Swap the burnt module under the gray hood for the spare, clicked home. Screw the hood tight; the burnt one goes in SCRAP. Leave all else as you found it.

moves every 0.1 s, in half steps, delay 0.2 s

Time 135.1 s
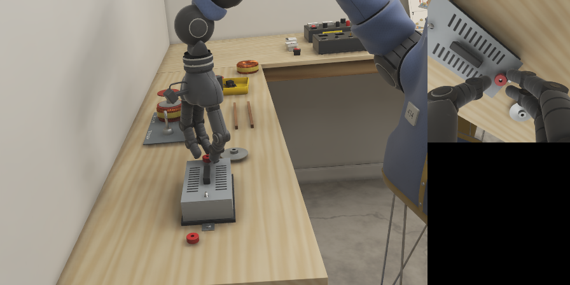C524 R489603477500600499436500577024t500476676i515522678m485523678e540474570

R504504501500406500500t500505500i500495500m500496500e501500496
R501502503500422500500i500495500m500496500
R501502503500450500500t500505500i500495500m500495500e495504502
Rt500505500i500495500m500495500
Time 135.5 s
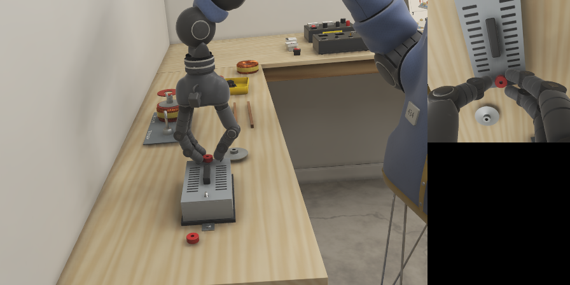C524 R489604477500600499401500516018t500479676i515519678m485520678e544471566

Rt500499500i500498500m500495500
R503498499500500500500i500500499m500495500
R503498499t500504498i500496498m500499499
R503498499500502500500t500508498i500493498m500496498
R503498497500524500500t500506499i500495499m500498499e478516514
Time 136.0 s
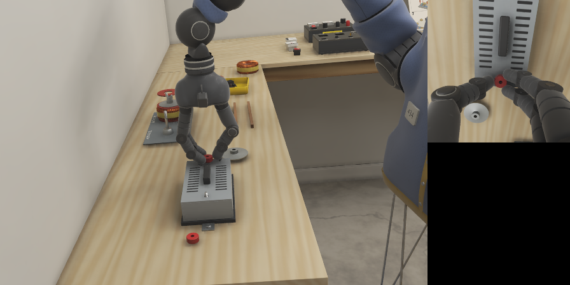C524 R489605477500600499400500501013t500481677i515517679m485516678e544471567

R503498497500552500500t500506499i500495499m500497499e453534530
R501498496500580500500t500506498i500494498m500495498
R501500496500596500500t500507497i500493497
R502500494502602501500t500508497i500492497m500494498
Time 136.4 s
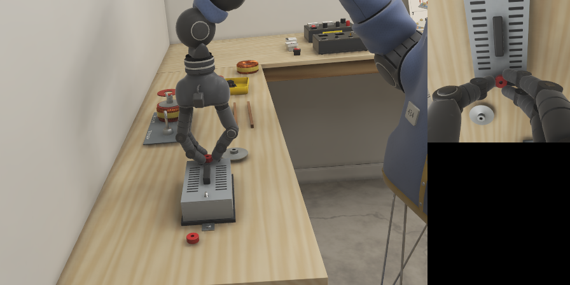C524 R489605477500600499402500518010t500483677i515516678m485516678e540474570

R501498496502606501500t500509496m500494498
R501500496500606500500e468530512
R499500496500606500500
R501498498500606500500i500492497
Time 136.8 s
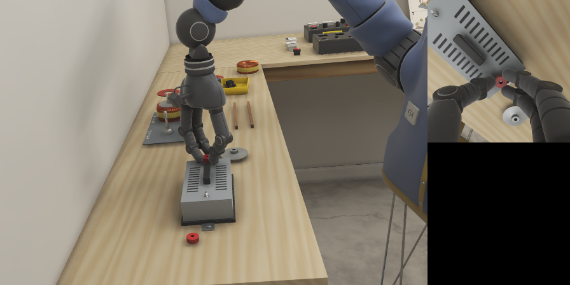C524 R489605477499600499439500579009t500483676i515515678m485515678e533480574

R501498498500604500500e471528509
R501500498501604498500
R501500498501602498500e475526506
R502500501500602500500
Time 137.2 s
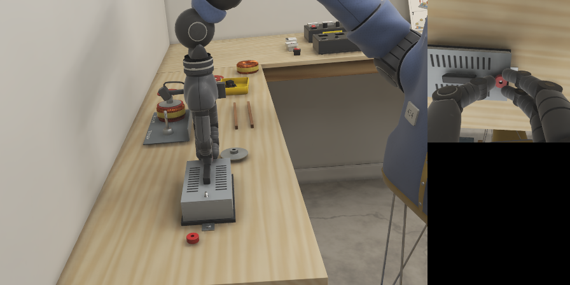C524 R488605477499600499501501600009t500483676i515515678m485515678e527486577

R502500501502602501500
R502500501502600501500e476526507
R502500501501596498500e489512500
R504498501500590500500
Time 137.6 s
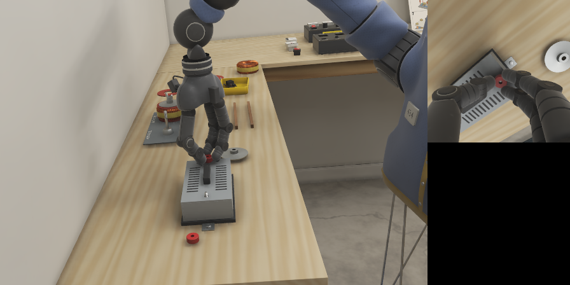C524 R487605477499600499575501566009t500483676i515514678m485515678e522491579

R504500499500592500500e485518505
R504500501501594498500
R504500499501598498500
R504500499502600501500e478526507
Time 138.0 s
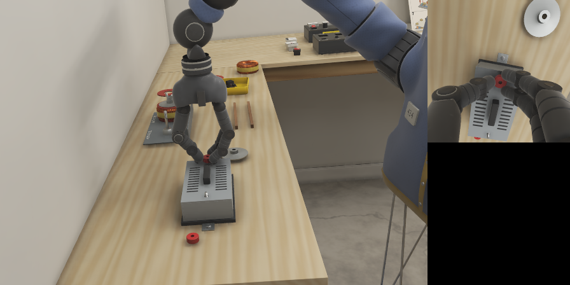C524 R487605477499600499599501512009t500483676i515514678m485515678e520494581

R504500499502602501500
R506500500501602498500e480524508
R506500500501602498500
R506500500500602500500e482524509
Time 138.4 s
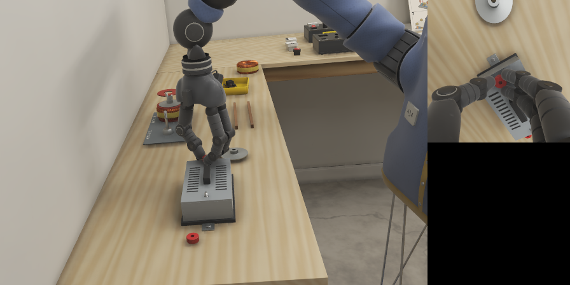C524 R487605478499600500578501437009t500483676i515513678m485515678e516499582

R507500498500600500500
R507500498500600500500e483526507
R507500498501600498500
R508500496501598498500e484522503
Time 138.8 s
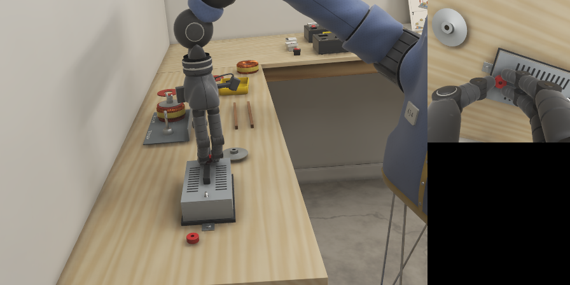C524 R488605478500600499524499403009t500483676i515513678m485515678e512503584

R508500496500596500500e489516502
R508500496500590500500t500506498i500496499m500496499e503496499
R506498496500582500500t500502500i500499500m500499500e508490496
R506496496500562500500t500499500i500501500m500501500
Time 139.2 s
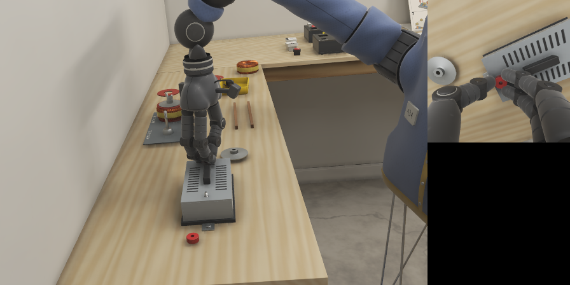C524 R488605478500600499446499416008t500484676i515513678m485515678e510507585

R503494497500508500500t500497500i500502500m500502500
R502490501500454500500t500496499i500503499m500502499e509488499
R500488500500420500500t500495500i500505500m500503500e516478497
R500488500500406500500i500507500m500504500e518478498
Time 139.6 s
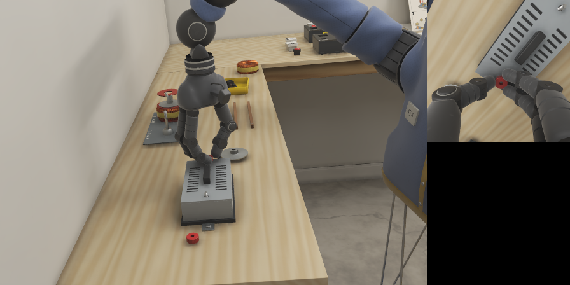C524 R489604478499600499416499445011t500483676i515515678m485518678e511505584

R500494500500400500500t500497501i500505500e514480496
R498496499500398500500i500503500
R499498497500398500500e513480494
R499500497500400500500t500499500
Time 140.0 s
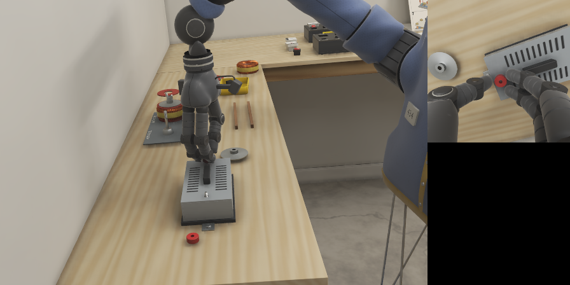C524 R489603478500600499469499405021t500478676i515522678m485522678e515500584

R499498497499398502500e517478493
R499498497499402502500
R501496498500402500500e518480491
R501496496500400500500
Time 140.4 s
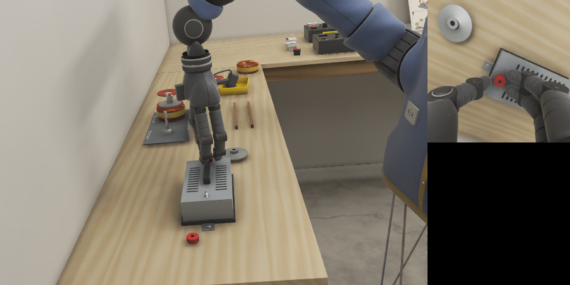C524 R488603478500600500542500409023t500476677i515522678m485522678e518495582

R501496496500400500500e519478488
R499498496499400502500
R501498496499398502500e521476488
R501498496500398500500
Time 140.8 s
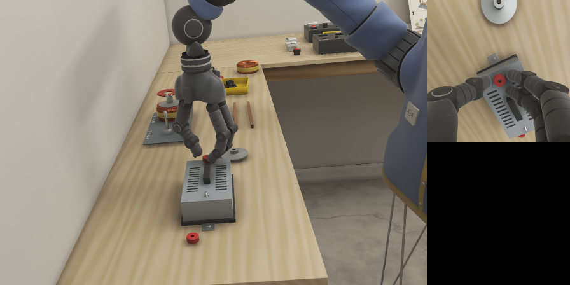C524 R488603478500600500591500459024t500476676i515522678m485523678e522491580

R504496495500400500500e522476486
R504498495500398500500
R504496495499396502500e524476485
R504496495500394500500
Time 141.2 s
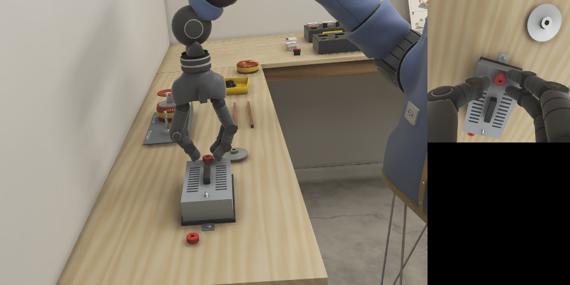C524 R487603477500600500595500531024t500476676i515522678m485523678e527485577

R505496498500394500500e526476486
R505498498498396499500
R504498499497396501500e528476487
R504498499499394502500
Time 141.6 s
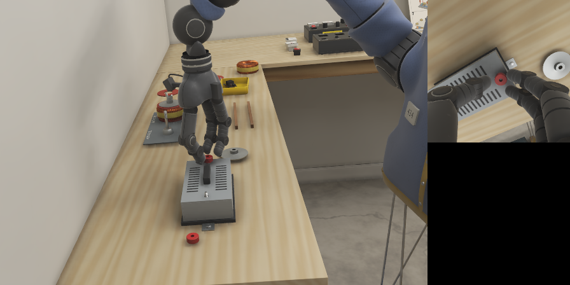C524 R488603476499600500547500588024t500476676i515522678m485523678e533480573

R505496498499394502500
R505496498500394500500
R504500501500396500500e528480480
R504502501500396500500
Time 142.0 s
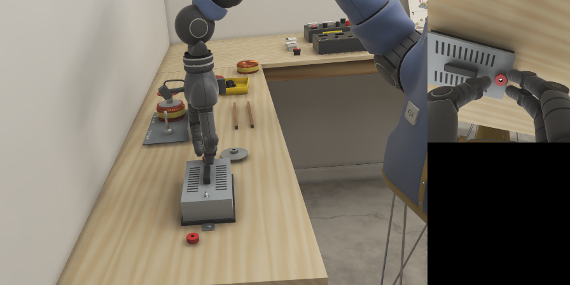C524 R489603476499600499472500596024t500476676i515522678m485523678e539474570

R504504501500396500500
R504504501500398500500t500505500i500496500m500495500
R504504501500408500500e492504506
R504502499499426502500t500505500i500496500m500495500e467522527
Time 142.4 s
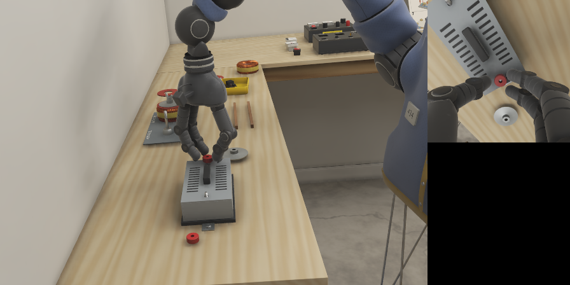C524 R489604477500600499414500551024t500476676i515522678m485523678e546470565

R502502501500460500500t500505500i500496500m500495500
R502500501500486500500t500505500i500496500m500499500
R503496497t500501500i500501500m500499500
Rt500504498i500498499m500497499
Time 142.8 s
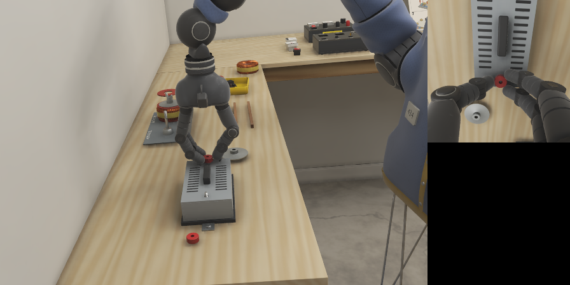C524 R489605478499600499400500501013t500482677i515518678m485517678e543471568

R501498498500508500500t500507497i500495498m500494498
R501498496500532500500t500506497
R502498494500560500500t500506498i500495499m500494498e466526520
R502498494500584500500t500507498e443546535
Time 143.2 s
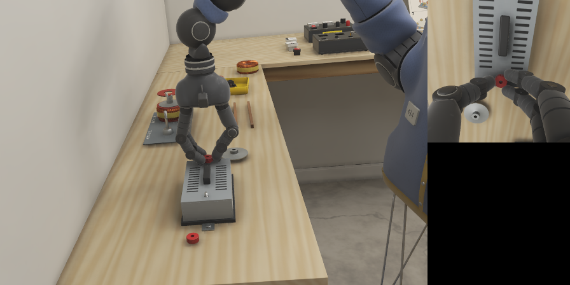C524 R489605477499600499400499502011t500483676i515517678m485516678e543472568

R501498496500598500500t500508497i500494498m500493497
R501498496500604500500t500509496i500493497m500492497
R502498494500608500500
R499498496501608498500
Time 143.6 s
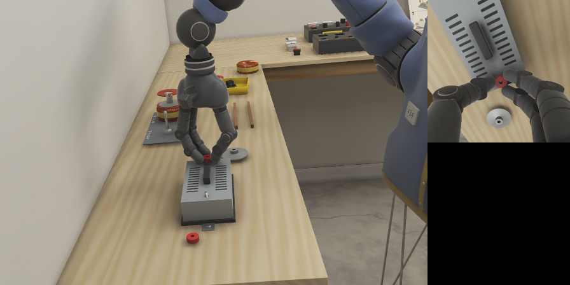C524 R489605477499600499416500554010t500484676i515516678m485515678e535478573

R499498497501606498500m500492497e470528508
R499498497502606501500
R501498498502604501500
R501500498500604500500e473530510
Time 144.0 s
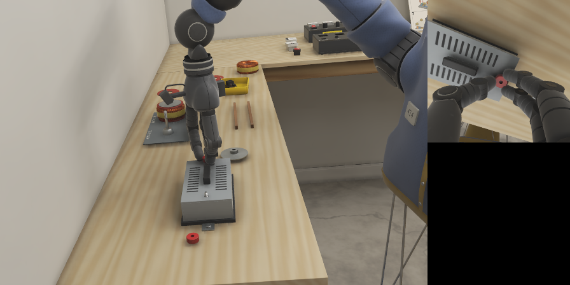C524 R488605477500600499478501598009t500484676i515516677m485515678e528485577

R500500500500602500500
R500498500500600500500
R502498501501596498500e476526507
R502498501503594499500e490510499
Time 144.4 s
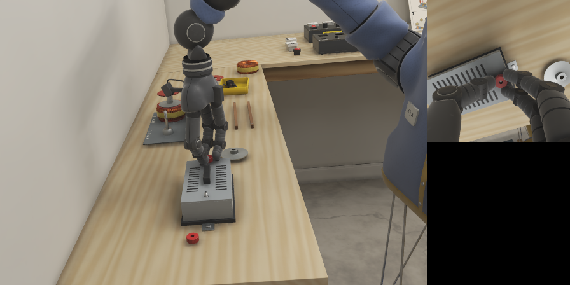C524 R488605477499600499551501586009t500484676i515516677m485515678e523490579

R502498501502596501500e492508499
R504498501502598501500
R504500501500602500500e480526510
R504500501500602500500
